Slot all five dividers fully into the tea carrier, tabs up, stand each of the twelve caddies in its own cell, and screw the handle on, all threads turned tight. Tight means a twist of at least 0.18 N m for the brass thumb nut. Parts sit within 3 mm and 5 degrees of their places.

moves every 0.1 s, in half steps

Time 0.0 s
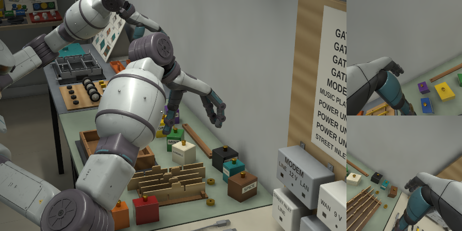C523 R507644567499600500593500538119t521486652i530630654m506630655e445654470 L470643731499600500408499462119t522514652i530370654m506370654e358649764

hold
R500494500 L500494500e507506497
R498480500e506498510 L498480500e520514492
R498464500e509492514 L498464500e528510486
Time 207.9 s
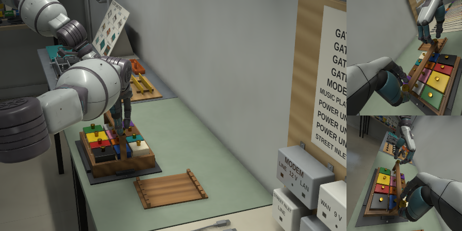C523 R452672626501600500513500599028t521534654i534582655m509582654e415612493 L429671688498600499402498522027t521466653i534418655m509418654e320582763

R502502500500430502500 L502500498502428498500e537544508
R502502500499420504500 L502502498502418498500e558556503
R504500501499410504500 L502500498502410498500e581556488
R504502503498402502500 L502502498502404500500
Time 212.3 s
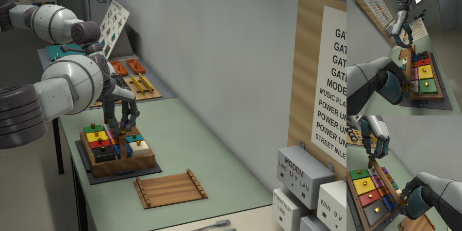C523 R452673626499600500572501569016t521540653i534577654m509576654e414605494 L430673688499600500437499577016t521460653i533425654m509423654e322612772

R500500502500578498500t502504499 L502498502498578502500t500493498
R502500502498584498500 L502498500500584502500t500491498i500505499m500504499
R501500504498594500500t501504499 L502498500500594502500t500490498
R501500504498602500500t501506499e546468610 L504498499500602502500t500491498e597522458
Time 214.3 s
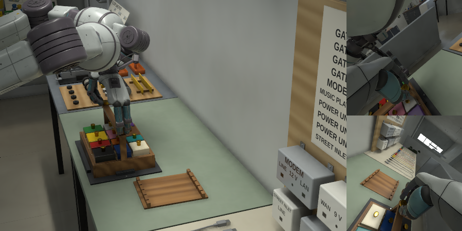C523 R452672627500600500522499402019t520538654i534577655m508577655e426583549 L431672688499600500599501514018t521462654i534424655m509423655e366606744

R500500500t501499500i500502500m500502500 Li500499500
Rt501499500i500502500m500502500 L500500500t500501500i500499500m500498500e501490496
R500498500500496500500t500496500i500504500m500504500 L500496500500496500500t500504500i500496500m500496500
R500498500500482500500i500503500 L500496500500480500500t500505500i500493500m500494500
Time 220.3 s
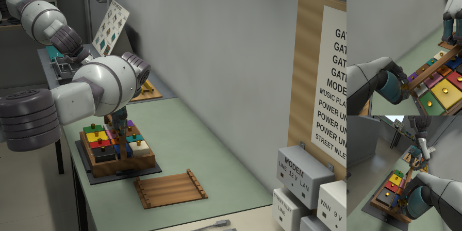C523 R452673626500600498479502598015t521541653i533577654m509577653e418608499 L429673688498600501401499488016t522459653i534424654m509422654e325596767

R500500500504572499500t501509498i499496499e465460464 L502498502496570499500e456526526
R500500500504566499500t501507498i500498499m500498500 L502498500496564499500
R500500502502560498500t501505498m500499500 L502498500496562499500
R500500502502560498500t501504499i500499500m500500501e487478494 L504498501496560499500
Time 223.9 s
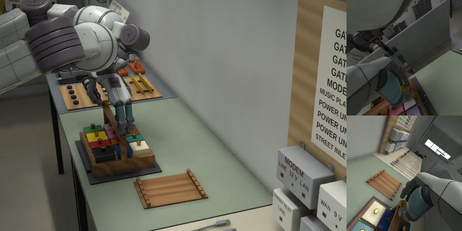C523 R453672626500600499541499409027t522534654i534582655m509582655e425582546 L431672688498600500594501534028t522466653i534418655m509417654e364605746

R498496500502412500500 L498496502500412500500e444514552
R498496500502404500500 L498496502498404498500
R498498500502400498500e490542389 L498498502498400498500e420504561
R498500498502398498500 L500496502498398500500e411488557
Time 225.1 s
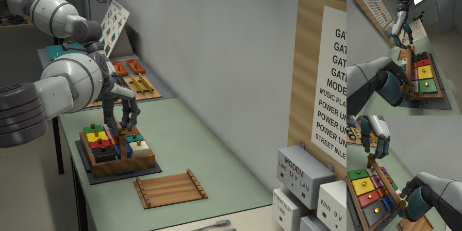C523 R452672626500600498564501577028t522534653i534582655m509582655e413604494 L430672688497600499428499570028t522466653i534418655m509418654e321592767

R502500498504442503500 L498498498500444498500e479430477
R502500500502446502500 L498500500500448498500e489454482
R502500500502448502500 L498500500502448498500e495484495
R502500502502446502500 L498502500502444500500e506510503
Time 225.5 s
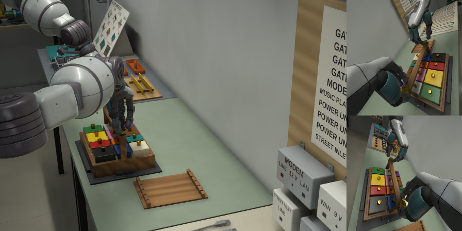C523 R452671626500600499527501596028t522534653i534582655m509582655e414608492 L429672688498600498406499535028t522466653i534418655m509418654e319582763

R502502500500440502500 L500500500502440500500e515526506
R502502500500432502500 L502500498502434498500e527538508
R504502501500424502500 L502500498502424498500e544550507
R504502503500416502500 L502500498502416498500e566550494
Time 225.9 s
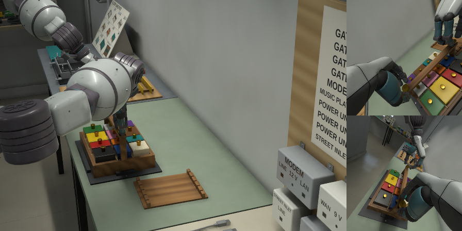C523 R452671626501600500476500597028t522534653i534582655m509582655e419615498 L429672688498600498401498485028t522466653i534418655m509418654e324590765

R502502502500408502500 L502500498502408500500
R502500502498402502500e549520590 L502500498502402500500
R502500500498400502500 L503500496504400501500
R502500502496398501500e543504606 L503500496506398503500e601466422
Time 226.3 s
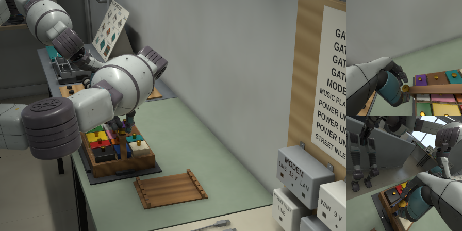C523 R453671626501600501418500558028t522533653i534582655m509582655e428620514 L430672688500600497435498424028t522466653i534418655m509418654e342590756

R499504504496398501500e537486607 L502500498504398503500e593466417
R499502506496404501500e528480599 L502500498504404503500e578470423
R499502504494414501500 L500502498504414503500
R498500502494430499500e513486565 L500502498504430503500e549500455
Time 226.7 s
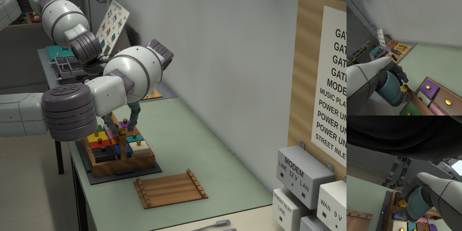C523 R453672626499600501400499490028t522533653i534582655m509582655e434618534 L430672688501600499501499400028t522466653i534418655m509418654e358585742

R498504502496450499500e505472545 L500504500504452503500
R500502502498470500500e500470526 L500502500502472502500
L500500500502488502500
hold
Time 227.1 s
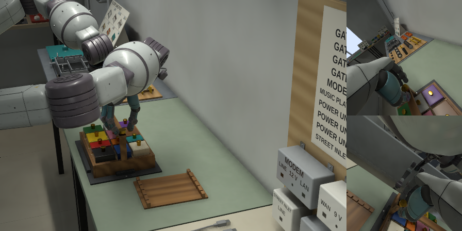C523 R453672626499600500406499466028t522533653i534582655m509582655e434614540 L430672688500600500526500403028t522466653i534418655m509418654e362586738

R500500498498500498500
L500500498
hold
Rt500504500i500496500m500496500 Lt500496500i500504500m500503500
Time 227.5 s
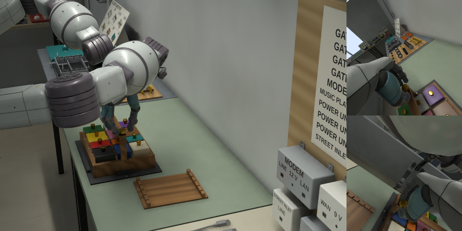C523 R453672626500600500406500466028t522533653i534582655m509582655e434614540 L430672688499600500525501403028t522466653i534418655m509418654e362586738

R500500500500504502500t500506500i500495500m500495500 L500502500500502500500t500494500i500506500m500505500
R500502498500506500500i500495500m500495500 L498502500
R500502498500504500500t500504499i499498499m500498499 L498502500500502500500t500498500i500502500m500501500
R500500498500504500500t500507498i499497499m500497499 L500500498500504500500t500495499i499503499m500502499
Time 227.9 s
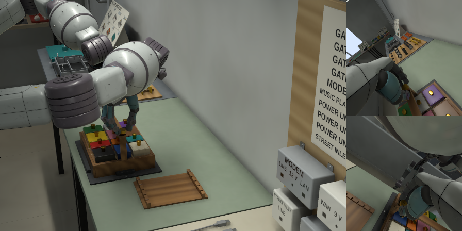C523 R453673626500600500405500468018t522539653i534577655m509578655e434614539 L430673688499600500524501403019t522462653i534423655m509422654e362586738

Rt500509497i499497498m500496498 Lt500493498i499504499m500503499
R500500500500508500500t500506499i500498500m500497499 L500500500500508500500t500496499i500502499m500502499
R500500500500518500500t501506499i500498500 L500500500500518500500t500496499i500503499
R500500498500536500500e494498473 L498498500500536500500t500495499
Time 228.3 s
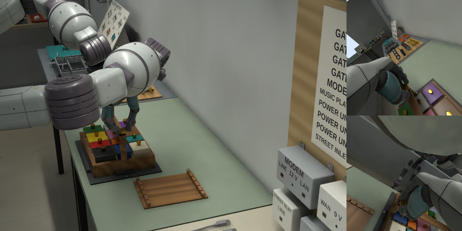C523 R453673626500600499403500475016t521540653i534576654m509578654e434614538 L430673688499600500517501401017t522460653i534423655m509422654e361586739

R498500498500564500500i500497499m499496498e487492450 L498498502498564500500m499502499
R498500498500588500500t501506498 L498500500498588500500t500494498i499503499
R498500498502602500500t501507498i499496499m500495499e471502407 L498500502500602498500t500493498i499504499m500503499e423508565
R498500498502608500500m500496499 L498500502498608498500t500492498
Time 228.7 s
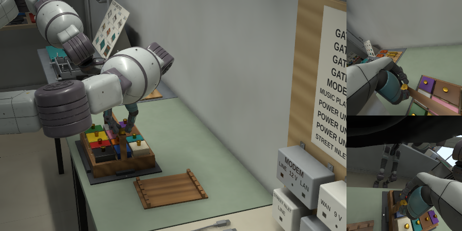C523 R453673626500600498406501535015t521540653i534576654m509577654e430613524 L430673688498600500458500409016t522460653i533424654m508423654e350586749

R498500498502608498500t501509498i499496499m500496499e455492392 L498498502498608498500t501491498m500503499e399528578
R498500500504604499500t502508498e451486398 L500498502498604498500m500504499
R498500498504598499500t502507498i500497499e451478412 L500498502496598497500i499505499m500505499
R500500498504592501500t501506498m500497499 L500498502496592497500t500492498m500504499
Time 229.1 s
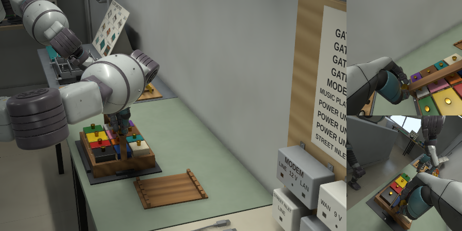C523 R452673625500600497457502590015t521541653i534575654m509576654e421610504 L429673688498600501406498465016t522459653i533424655m509423654e331592763

R498500500504584499500t501505499i499498500m500498500e456468441 L502498502496584497500t500493498i500504499
R498500500504578499500 L502500502496578499500t500495499i500503499m500503499
R498500500504570499500t501507498m500497499e466452471 L502498500496570499500t500496499m500502499
R498500500502562498500t501505499m500498499 L502498500496562499500t500497499i499501499m500501499
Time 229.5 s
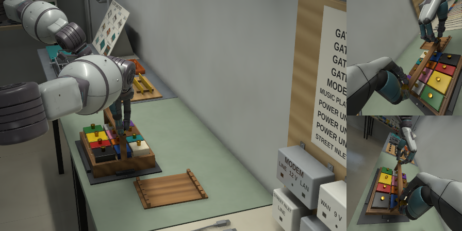C523 R452673626499600499509501600016t521540653i533576655m509577654e413601495 L429673688498600500402498518016t521460653i534424655m509423654e320600770

R498500500500560498500t501504499i500499499e483470491 L502498500496558499500t500497499m500501500
R500502502500558498500t501502500m500499500e493498493 L502498500498558500500i500501500e502548514
R500500500500558498500e503520494 L502500500498558500500t500495499i500502500e512572516
R500500500500560498500t502504500e512536498 L502502500498560502500t501491498i500503500m500504499
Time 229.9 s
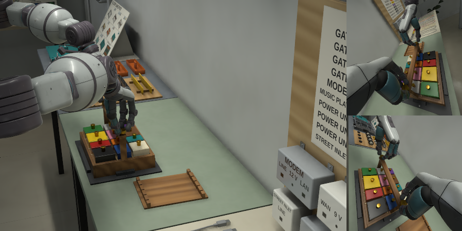C523 R452673626499600499551501586016t521540653i534576654m509577654e412600494 L430673688499600500419499559017t521461653i534424654m509423655e320610773

R500502502500562498500t502504499i500498500m500497499e520536513 L502502500498562502500t501492498m500503498
R500502500500568498500t501503499m500498499e528536528 L502502500500568502500t500493498
R500502502498576498500t501502499i500499500 L502502500500576502500t499495499i500502499m500502499
R500502502498586498500t501501500 L502502498500584502500t499496499i500501499
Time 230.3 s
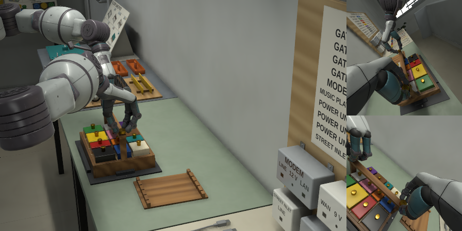C523 R452673626499600500589501545016t522540653i534576655m509577655e417606499 L430672688499600500464500593016t522461653i534425655m509423654e328618771

R502502502498596498500m500499500 L502502500500594502500t499496499m500501500
R502502502498602500500t501502499m500498499e544466610 L502502498500602502500e598522456
R502502502496606499500t501503499e539450621 L503502496502606502500t500495499i499502500m500502499
R502500502494608499500m500499500e533456628 L503502496504608503500t500494499e599492434
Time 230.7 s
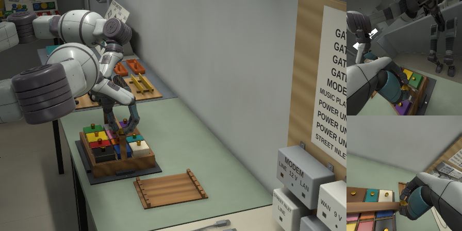C523 R452673626499600502596502472016t522539653i534576654m509577654e425599519 L430672688500600498537501593017t522461653i534424654m509423654e346623763

R500500502494608499500t501504500i499499500m500499500e521450627 L503502496504610503500t499493498e595486431
R500502502496604499500t501508498i499497499m500497499e505430618 L503500496504606503500t499494499
R502500500496594499500e497438603 L501502496506594503500t499495499e565470441
R502500500496578501500t501505499i500498499m500498499e492450580 L501502496506576503500t498496499e546442450
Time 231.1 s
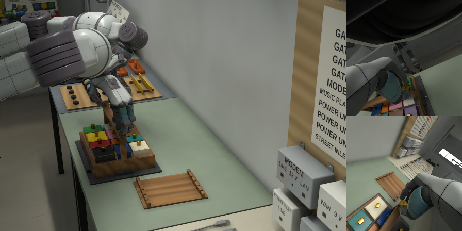C523 R452673627500600501556501417016t522540653i534576654m509577654e427587542 L431672688500600497587501548016t522461653i534424655m509423654e363619750

R502500500496554501500t501504499 L501500496506552501500t498497499i500501500m500501500e528438462
R500500498498532500500 L501500496504532501500e511456477
R500500498498514500500t501503499 Lt499498499m501500500
Rt501504499 L498502498504504501500
